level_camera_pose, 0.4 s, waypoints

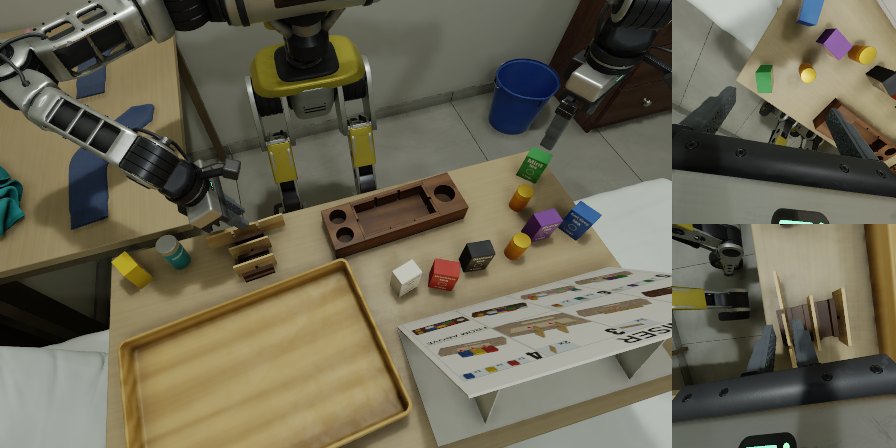R -214 606 385, 35 93 13, 35 1 -94, 22. L 378 495 486, 1 100 0, -76 0 -65, 110. Base. Camera 1471, -4 86 51, 100 5 0
R447652346535593513535501406022 L594624371501600500424500435110 B500500500

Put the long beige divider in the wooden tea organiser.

R446662346535593513534500406022
